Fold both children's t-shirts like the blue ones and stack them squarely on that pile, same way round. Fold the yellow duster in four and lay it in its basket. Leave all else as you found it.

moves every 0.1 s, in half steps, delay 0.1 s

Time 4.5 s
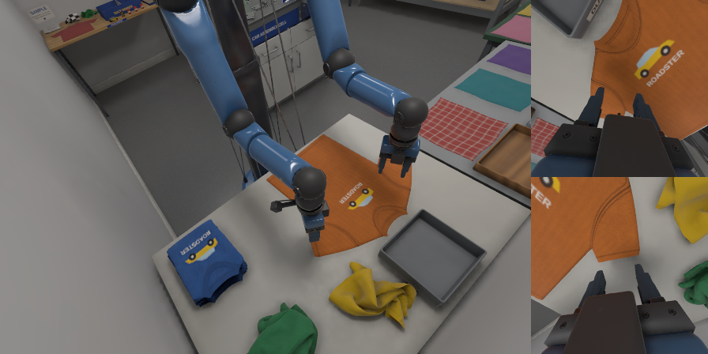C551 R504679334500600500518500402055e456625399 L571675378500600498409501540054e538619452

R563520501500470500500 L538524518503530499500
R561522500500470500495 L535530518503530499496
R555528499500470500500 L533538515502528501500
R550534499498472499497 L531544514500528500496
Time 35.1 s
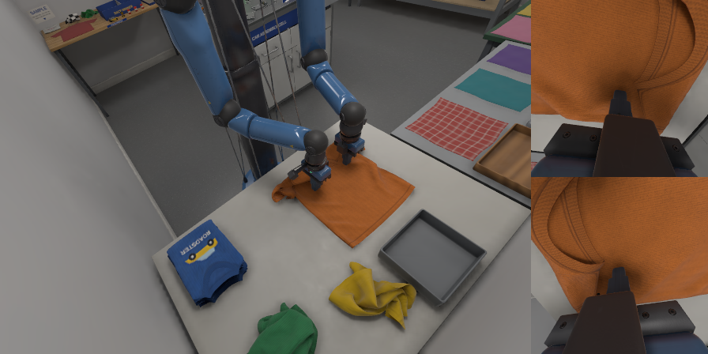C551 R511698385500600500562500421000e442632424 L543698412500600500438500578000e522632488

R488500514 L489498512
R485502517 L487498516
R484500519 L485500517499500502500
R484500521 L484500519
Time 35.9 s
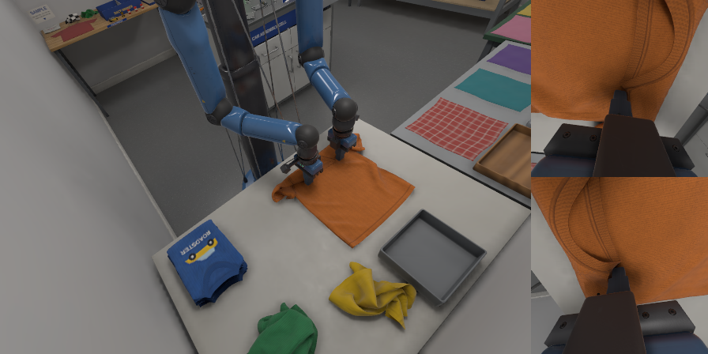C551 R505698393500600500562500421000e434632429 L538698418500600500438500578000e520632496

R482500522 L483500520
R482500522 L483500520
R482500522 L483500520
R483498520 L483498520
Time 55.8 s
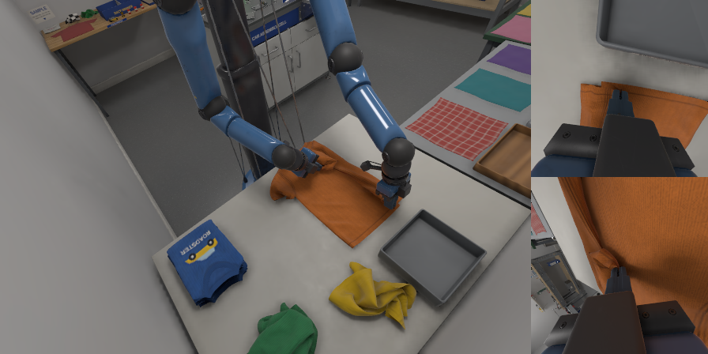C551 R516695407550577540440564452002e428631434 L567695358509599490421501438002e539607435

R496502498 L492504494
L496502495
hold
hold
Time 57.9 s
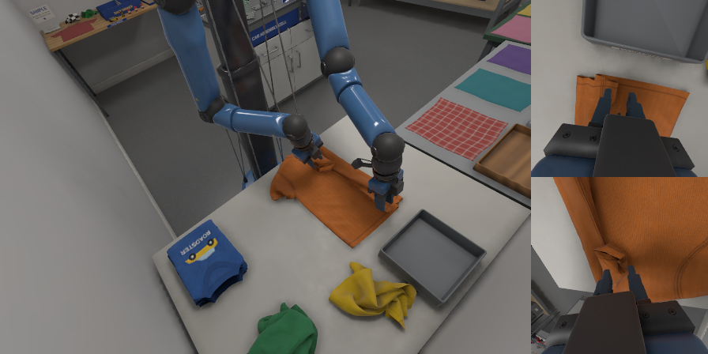C551 R513683405526595520426533441030e428632432 L561686355511598486421500438029e534612439

R504484505495500506500 L496482503
L497490501
R500496500 L499496502
hold
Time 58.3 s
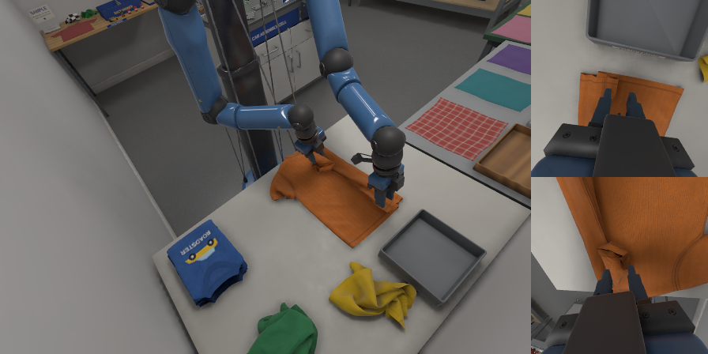C551 R514679406521596516424526440030e430632430 L560682356511598486421500438029e534613441

R500500500
hold
R493500496499500502500 L496500512502500501500
R485500490498500504500 L491500527502502501495
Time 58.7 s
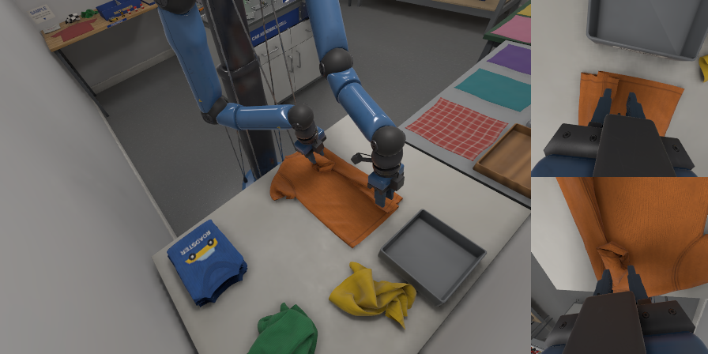C551 R514679405521597516424526440030e430632430 L560682356511598486421500438029e534613441

R476500485498500504500 L487500543502506501500
R471500483496500503500 L484498553504506502491
R469500482495500504500 L480498560504506502500
R468500479495500506500 L478500563504508502496
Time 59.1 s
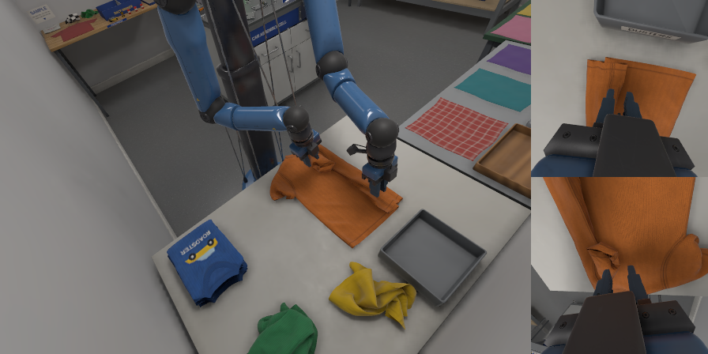C551 R509680402518597514423523440030e429632432 L557682366510599488419501441020e532619449

R468500479495498506500 L477502562504508502500
R469500482497500505500 L477502562504506502496
R473500483497500505500 L477500562505506503500
R473500483495500506500 L477500562505508503497
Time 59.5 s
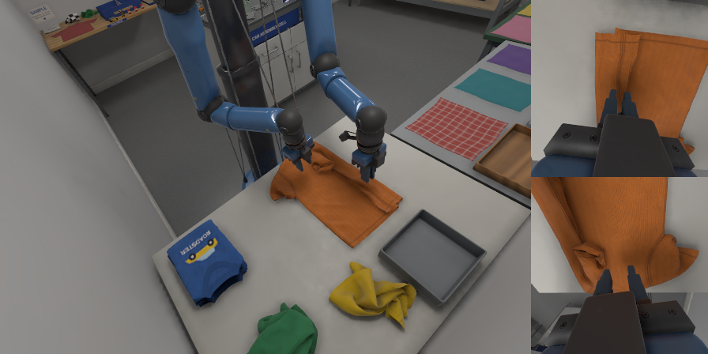C551 R502680398514598512423518439030e427631433 L552682381508599490416501446012e528626462

R473500486495500506500 L475502561503508504500
R475498487495500504500 L474502563502508505500
R479496489495500504500 L473504565503508508500
R480496490497500505500 L472510567503508511500
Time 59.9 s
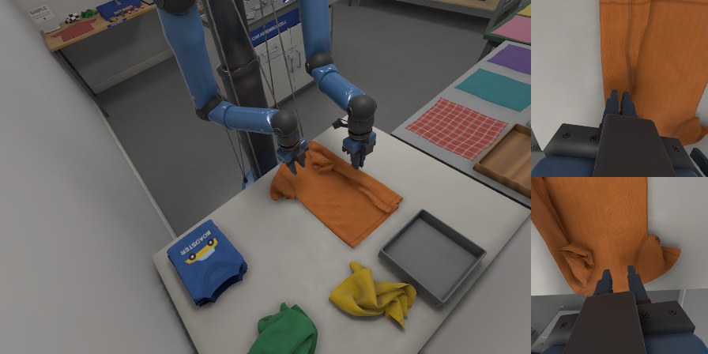C551 R496679395510599508422513438030e425631435 L547682395504600491413499451009e525630475

R480496490497500505500 L472516567502508513500
R480494492495500506500 L471518564500508513491
R481492493495500506500 L470522557500508513500
R480490494 L472526549501508512500
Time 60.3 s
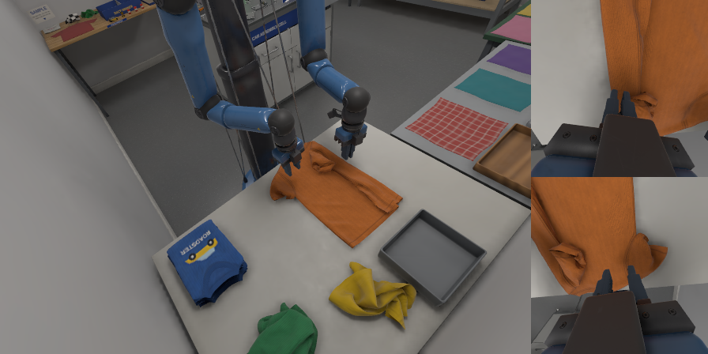C551 R491678393506600505422508438030e424631436 L541686409494600492410491457009e522632489

R480492494498500504500 L476530537502508510500
R484494496 L478534525502504510500
R488494496 L483536511500502509500
R490494497 L488532505
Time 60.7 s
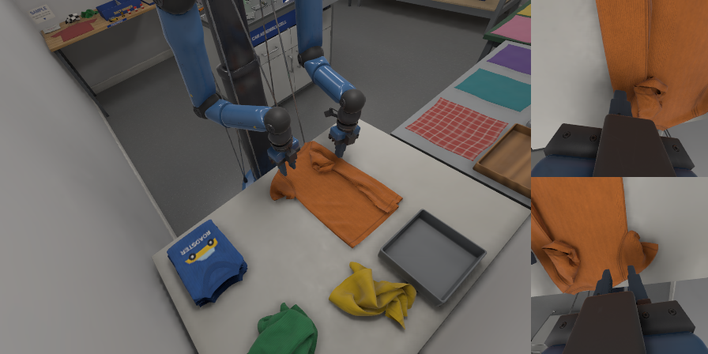C551 R488677392504600504422505438030e423631437 L536693417485599494409484461000e520632496

L494518503499500502500
R497500501
hold
hold
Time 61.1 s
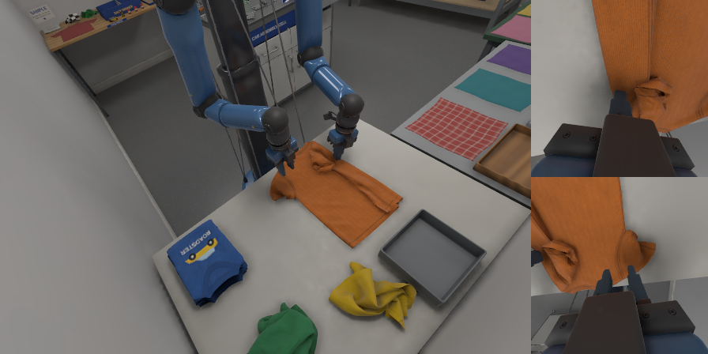C551 R486676392504600504422505438030e422631438 L535696417484598493410483461000e519632497

hold
hold
L495498497
L488498494
L481500493
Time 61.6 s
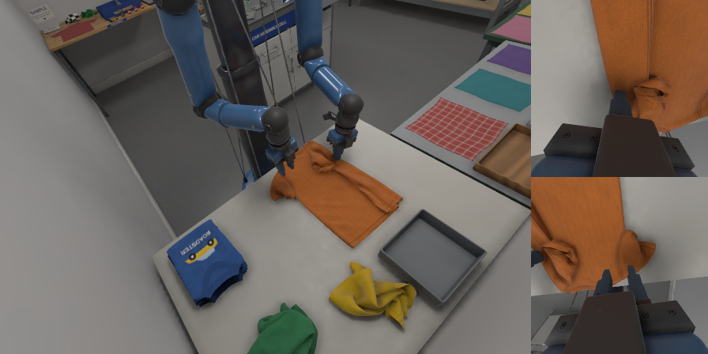C551 R486676392504600504422505438030e422631438 L534696417484598493410483461000e519632497

L478500491
L474500489
L472500488
L472500490
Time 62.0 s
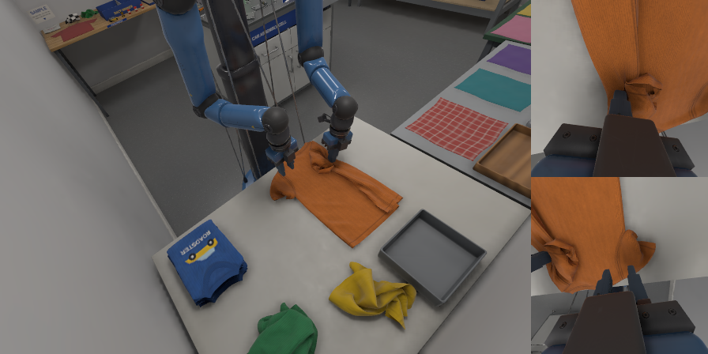C551 R486676392504600504422505438030e422631438 L529696415484599493409483461000e520632496

L470500489
L471500487
L472498488
L472498488
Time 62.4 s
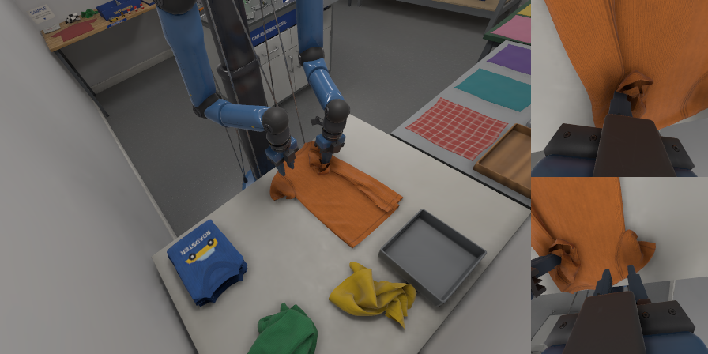C551 R486676392504600504422505438030e422631438 L522696412484599493410483461000e520632495

L471500487
L472500488
L472500488
L472500488
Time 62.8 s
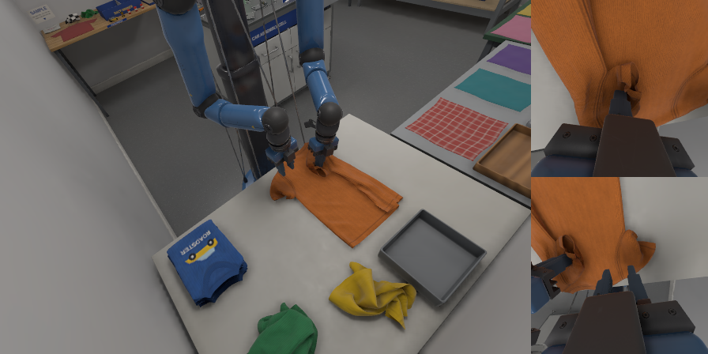C551 R486676392504600504422505438030e422631438 L516696410484599493409483461000e520632493

L472500488
L471500487
L472500488
L473500491
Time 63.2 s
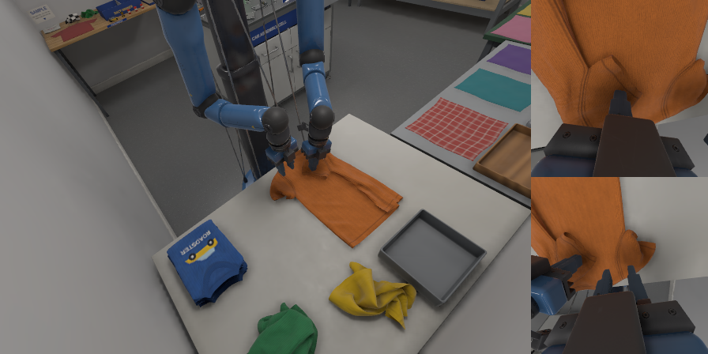C551 R486676392504600504422505438030e422631438 L509696407484599493410483461000e520632491

L475500492
L481500493
L488500494
L493500496
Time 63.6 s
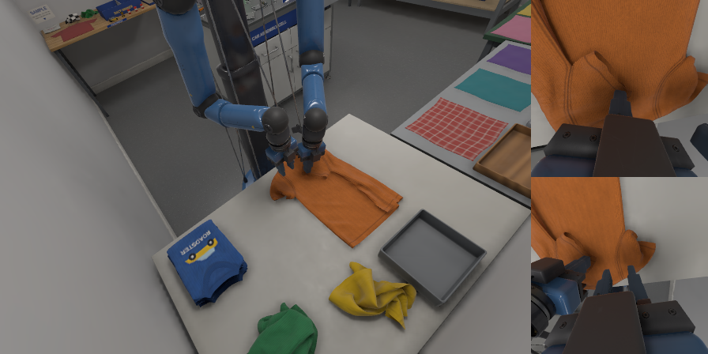C551 R486676392504600504422505438030e422631438 L504697405484599493410483461000e520632489

hold
hold
R501498498 L513490500501498498510
R499496497 L529478501501496494508
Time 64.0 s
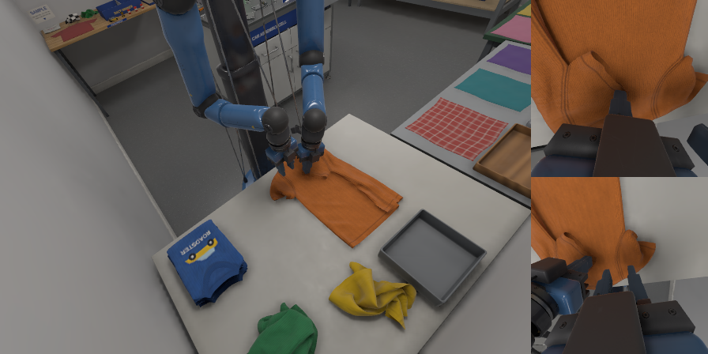C551 R486676391504600504422505438030e422631438 L504696405484599493410483461000e520632488

R500494496 L543466500498492490500
R501492494 L552460496499490488511
R503492495 L551460484500490487500
R502494496 L547462470502490488506
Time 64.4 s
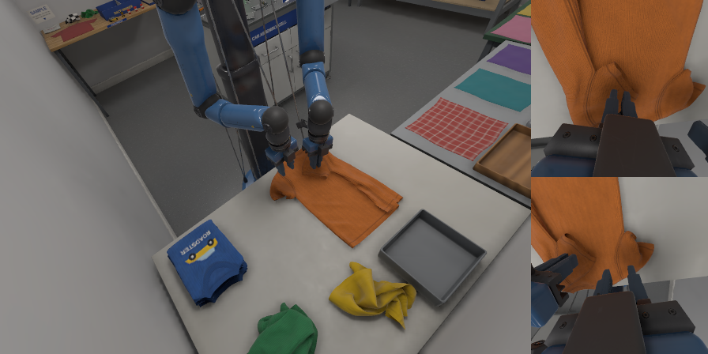C551 R487675390504600504422505438030e423631438 L514689404492599492411489455006e520632489

L542468459502490492500
R500498500 L540470449502490496509
R500498500 L539472442502490496500
R502498501 L541474438502490496505
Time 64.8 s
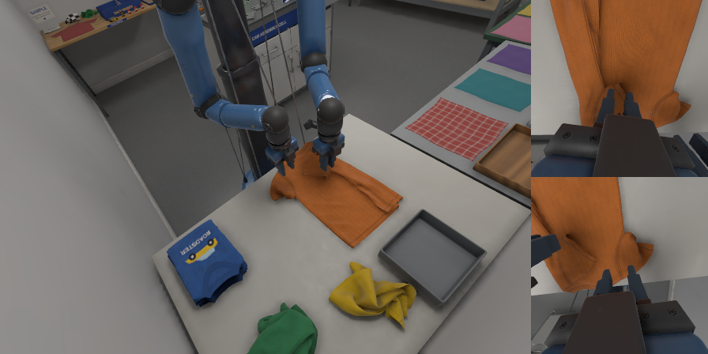C551 R487674390504600504422505438030e424631437 L523681394498600493414494449020e521631479

R502498501 L542478436502492496500
L541480434502492496504
R502498501 L541482431502490496500
L539484430502490496503
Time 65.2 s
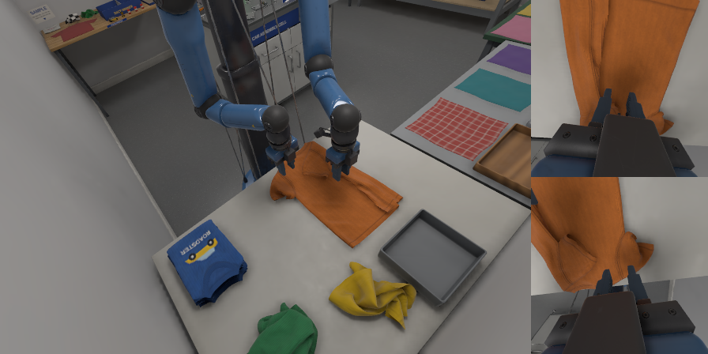C551 R487674390504600504422505438030e424631437 L532677379501600495418498443029e523626463

R501498503 L537486434502492496500
R501496503 L537488434502494496500
R501496503498500499500 L533490432500498496500
R503496504 L529492432500500496500
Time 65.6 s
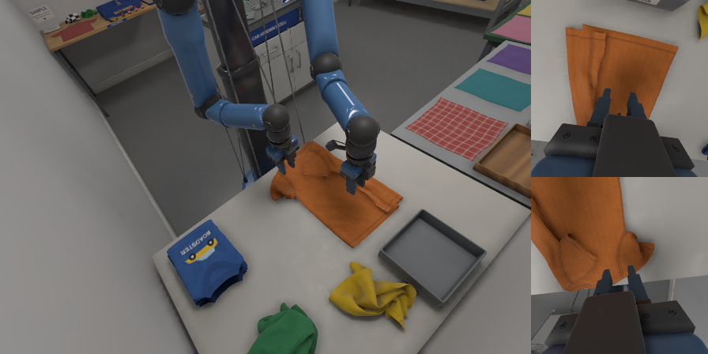C551 R487673391504600504422505438030e424631437 L540674363504600497421501438032e527618446

L523494433500500496500
R501498503 L521494439500500496500
R503498504 L514496451500500496500
R503496504 L510498463
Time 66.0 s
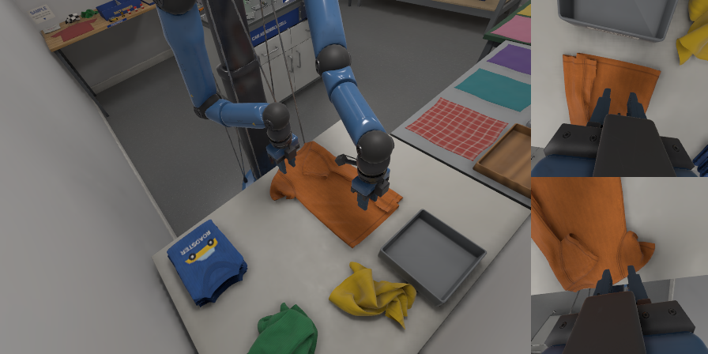C551 R488673391504600503422505438030e423631437 L545673349507600497422504438032e529605430

L505500482
hold
R499500502
hold
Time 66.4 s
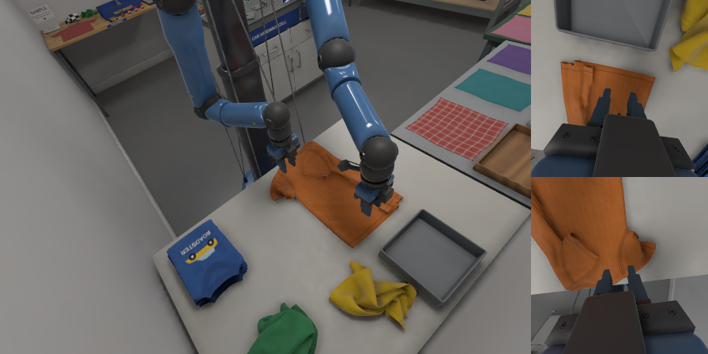C551 R488672392504600503422505438030e423631437 L546673345508600497422504438032e530598424

L500500500501500498500
hold
B500496500
B501485500
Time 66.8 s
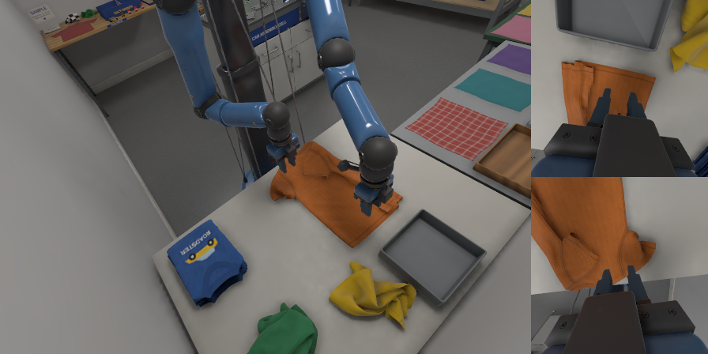C551 R488673392504600503422505438030e423631437 L546673345508600498422505438032e530598424

B502472500
B503463501
B503460501
B503465500
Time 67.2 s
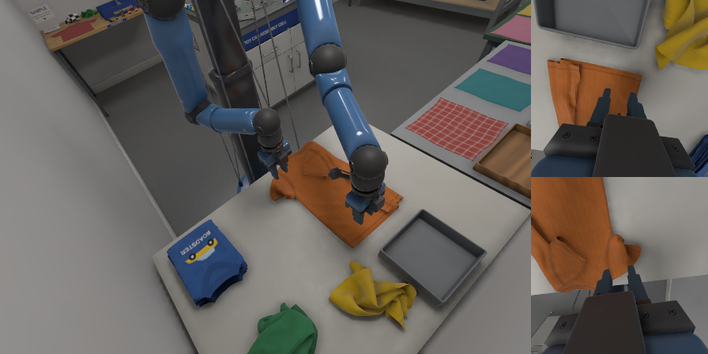C551 R479672384504600503422505438030e415631430 L537673337508600497422505438032e522598417

B502478500
hold
hold
hold
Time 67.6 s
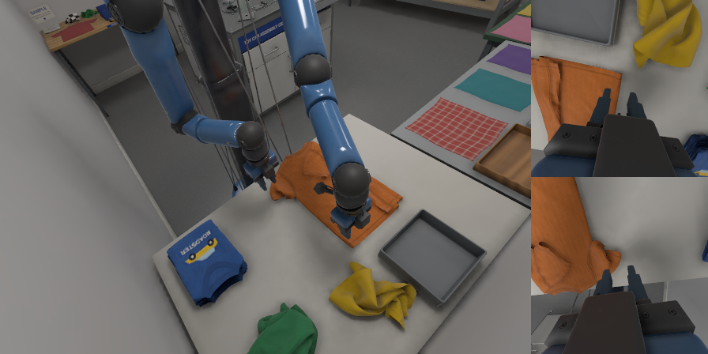C551 R471673376505600504422506438030e407631422 L529673330509600498422506438032e514598409

hold
hold
hold
hold
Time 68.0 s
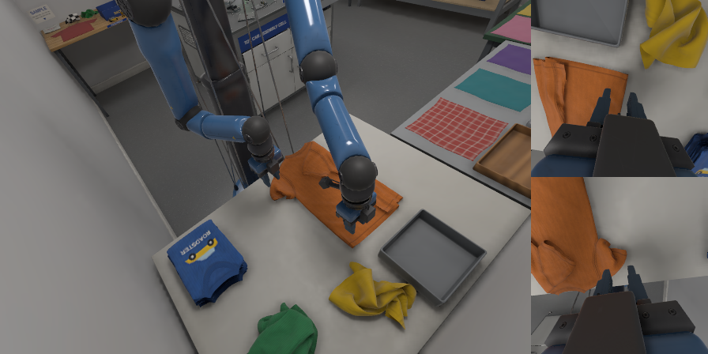C551 R473672378504600503422505438030e408631423 L532673332508600498422505438032e515598411

hold
hold
hold
R500502500 L500502500 B500500500
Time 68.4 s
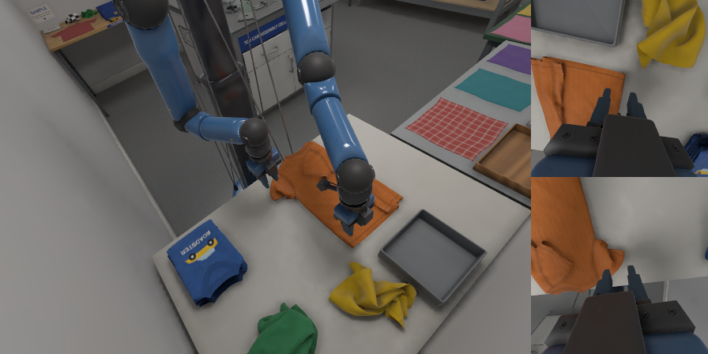C551 R473672378504600503422505438030e408631423 L531673331508600498422505438032e515598410

R498512499e500512500 L496512498e500512500
R496528498e500528500 L496526498e499530502
R498540499e500538500 L498540499e500538500
R502548501e499540502 L502550501e500536496
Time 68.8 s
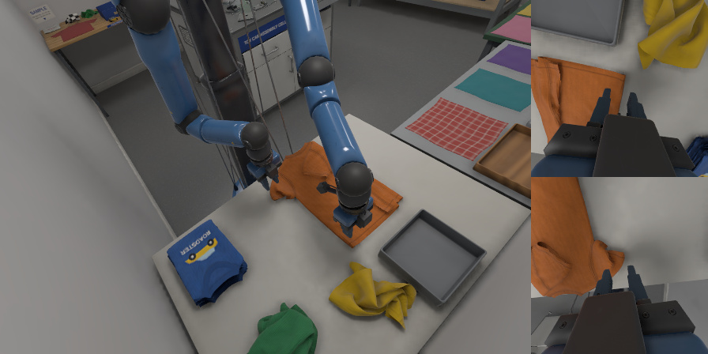C551 R472677378504600503422505438030e408634423 L531678331508600498422505438032e515601410

R502546501e499540502 L502546501e502536496
R500542500e500540500 L502540501e501538498
R500538500e500540500 L500536500e500540500
R499536502e500540500 L498536499e500540500
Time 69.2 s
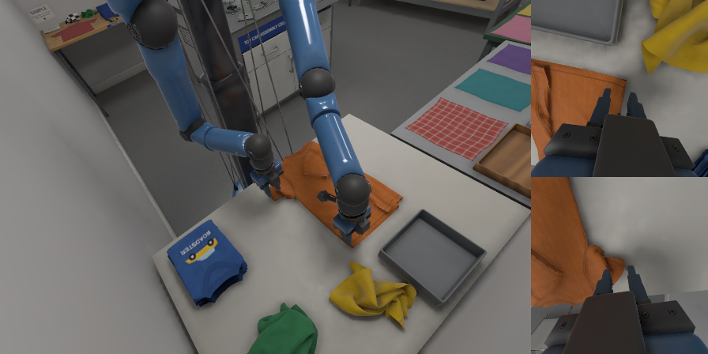C551 R473687378504600503422505438030e408643423 L531688331508600498422505438032e515609409

R500532500e500540500 L498534499e499542502
R500524500e503538499 L500524500e500542504
hold
hold
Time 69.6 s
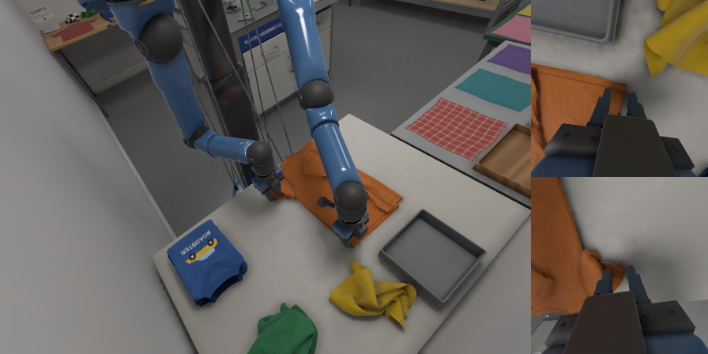C551 R473694378504600503422505438030e408651423 L531694331508600498422505438032e515618410

hold
hold
hold
R500504500 L500504500
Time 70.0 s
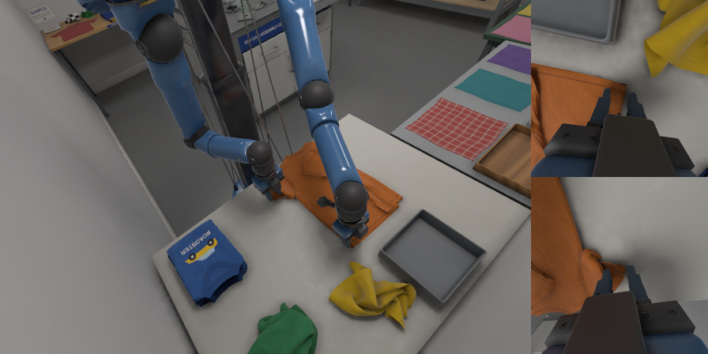C551 R473693378504600503422505438030e408652423 L531694331508600498422505438032e515619410

R498510499 L500512500
R497514501 L500518500
R497514501 L500520500
R498510499 L500520500
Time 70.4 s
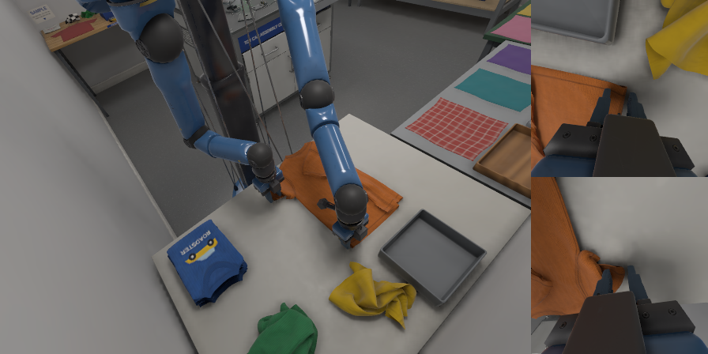C551 R472696378504600503422505438030e407652423 L531697331508600498422505438032e515618409

R498502499 L500514500
L500508500
R500502500
R500504500 L502506501
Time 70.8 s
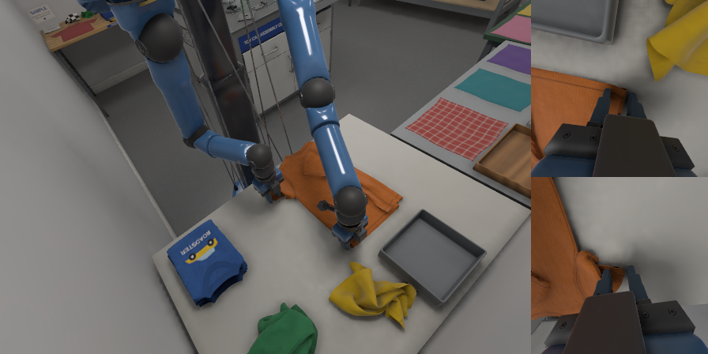C551 R472696378504600503422505438030e407651424 L531699331508600497422505438032e515615407

hold
R500502500500500500495 L502506501500500500494
R502504501 L504504502
R505504503500500500490 L504504505500500500489
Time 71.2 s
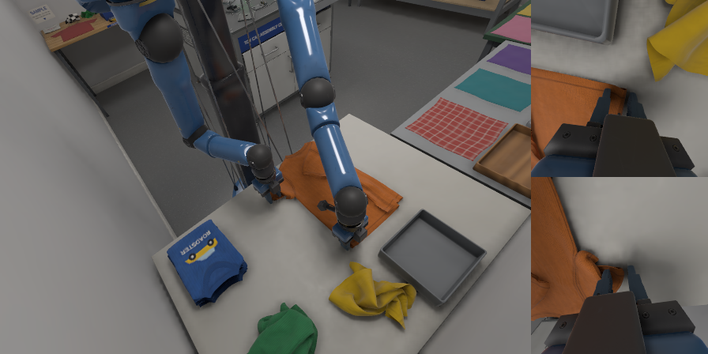C551 R472697378504600503422505438030e407651424 L531699331508600498422505438032e515615407

R505502503 L506504505
R505502503500500500485 L508504506500500500485
R505500503 L506504505
R505500503500500500494 L504506505500500500493
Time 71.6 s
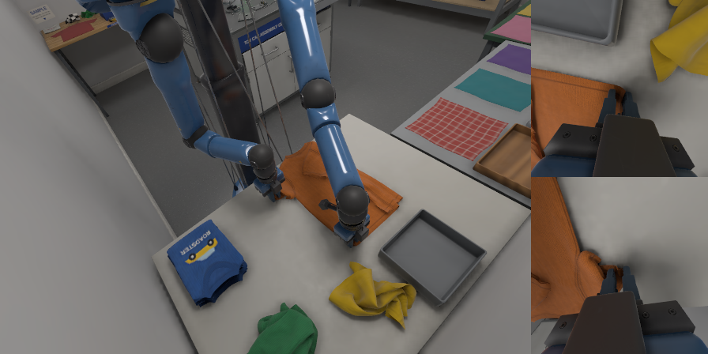C551 R473698379504600503422505438015e407651423 L532699332508600498422505438016e516617409

R505502503 L504506505
R504504502500500500497 L503506506500500500497
R504502502 L505506507
R505502503 L506506505
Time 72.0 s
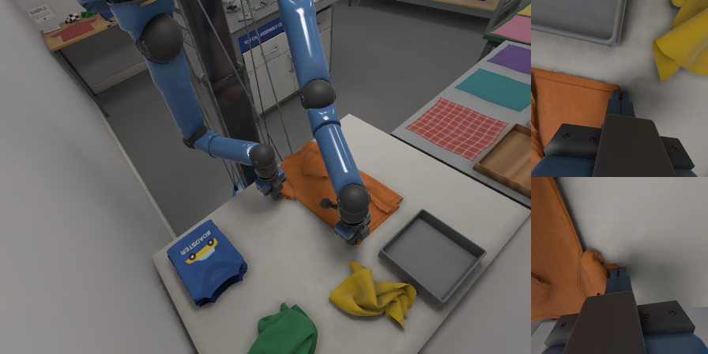C551 R474698379504600503422505438003e407652423 L533699333508600497421505438005e516618410

hold
R500502500
R500502500
hold
R501502498 L503508504
R501504498
L503506504
hold
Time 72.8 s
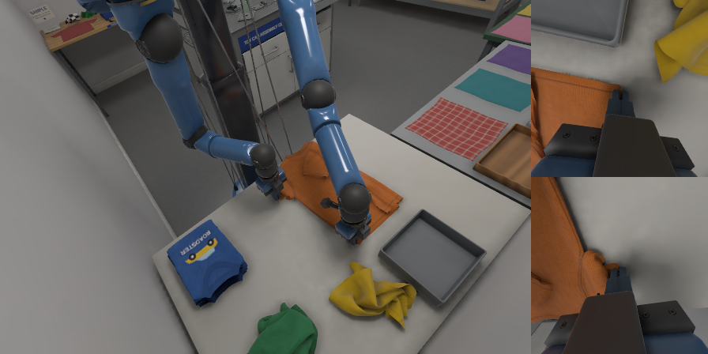C551 R474699379504600503422505438003e407652423 L533699333508600497422505438004e516618410

hold
hold
hold
L501508503
hold
R500504500
L501506503
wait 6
L503508504
hold
L501506503
hold
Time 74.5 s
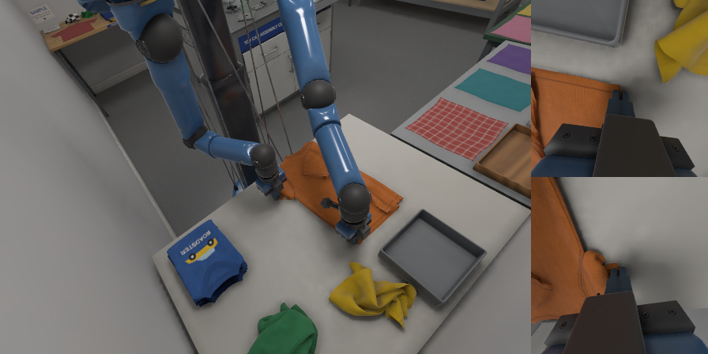C551 R474699379504600503422505438003e407652423 L533699333508600497422505438004e516618410

hold
L501508503
hold
L501506503
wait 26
R502494501503500499500 L503502504
R504484502505500496500 L503496504
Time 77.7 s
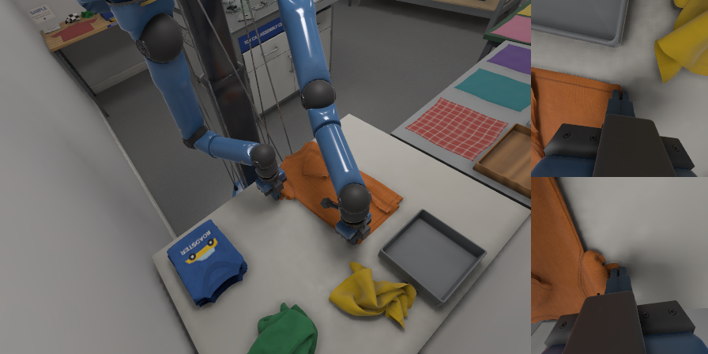C551 R474699379504600503422505438003e407652423 L533699333508600497422505438004e516618410

R507472504505500494500 L504488505
R509464509506500492500 L504482505501500498495
R511460513509500491500 L506480505
R513462514509500491500 L506478505
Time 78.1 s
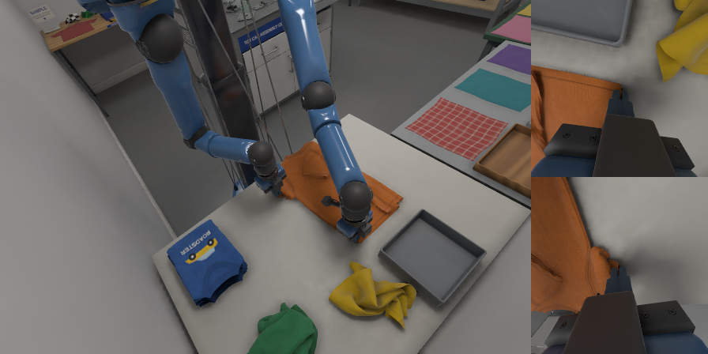C551 R476693380509599507422511438003e408652423 L534697334508600498422505438003e516621412

R518464514507500490500 L508480506
R520466517507500490500 L510482507
R525468522509500491500 L511484510500498500500
R527470526509500491500 L512484511
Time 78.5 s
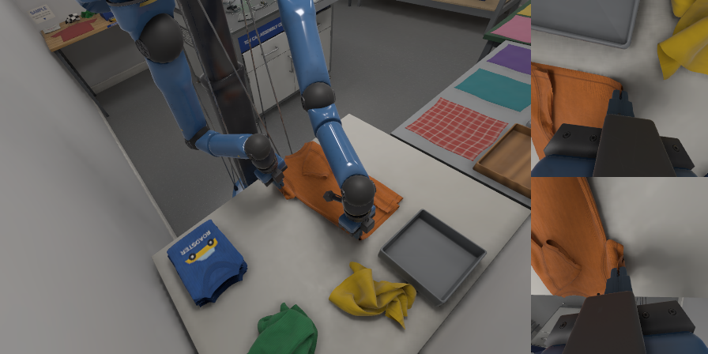C551 R480685384516598513423521439003e409652422 L536692335509600498422506438002e517623414

R529474526507500490500 L514488512
R530478525507500490500 L514488512
R532482526509500491500 L512490511
R533486528508500493500 L514492512
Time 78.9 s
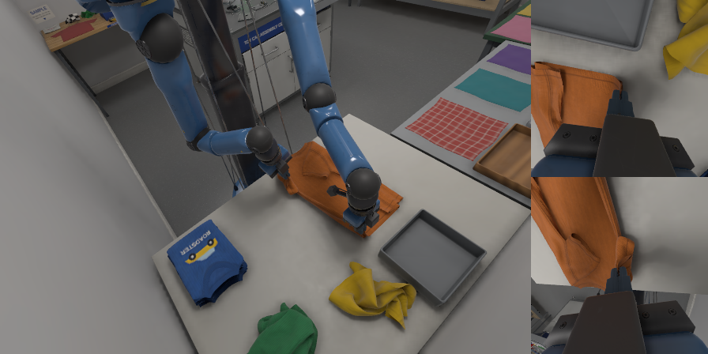C551 R486679389523596518425530441003e411652420 L539689337509600498422506438002e518626417

R533488528506500492500 L516494513
R534488529507500490500 L516494513
R534492529507500490500 L516494513
R533496531507500490500 L515498515
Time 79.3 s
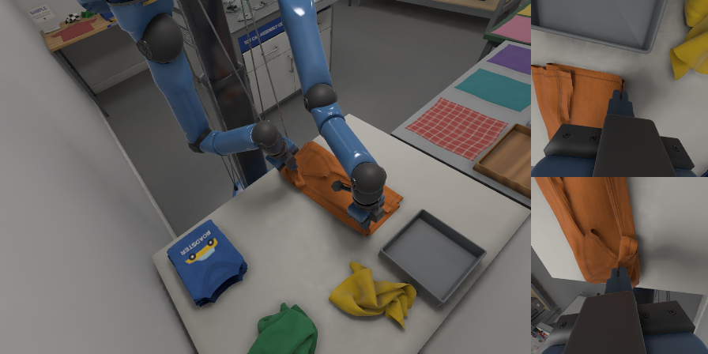C551 R494676395529593524427537443003e413653418 L542687340509600498422506438002e519628419

R533498531506500492500 L514500512
R534502529506500492500 L516502513
R534506529507500490500 L516502513
R534506529507500490500 L516502513
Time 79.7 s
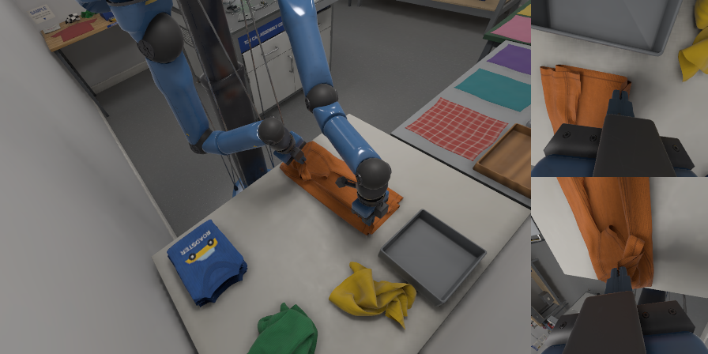C551 R502676402535589528430545444003e414653417 L546687343509600498422506438002e520629421

R533506528507500490500 L513504514
R531510527507500490500 L513506514
R531516527506500492500 L516506513
R533520528506500492500 L515508510
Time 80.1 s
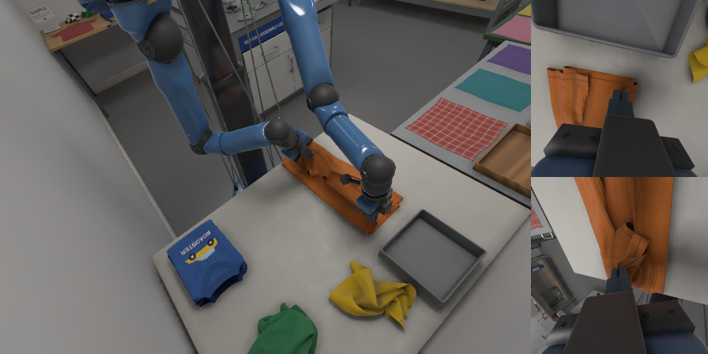C551 R509678408541585533433552447003e414653416 L549688346509600498422506438002e521631423

R530524525506500492500 L512514511
R525528522506500492500 L512516511
R521530520505500494500 L511516510
R516534517 L508516506
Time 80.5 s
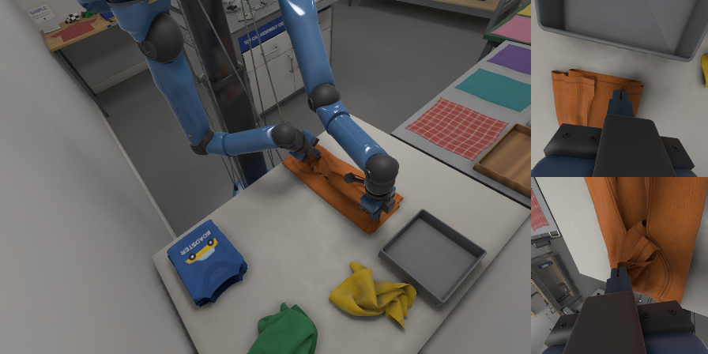C551 R516683413546581537437559450003e415653415 L553691348509600498422506438002e523632425

R514534512 L506518505
R511534510 L504516505
R508530506 L503514504
R503522504 L502512501
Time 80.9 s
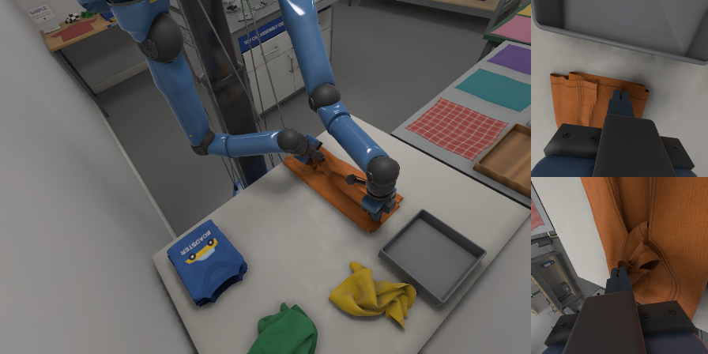C551 R520691417547580538437560450003e415653415 L554695349509600498422506438002e523632426

R501512503
hold
hold
hold
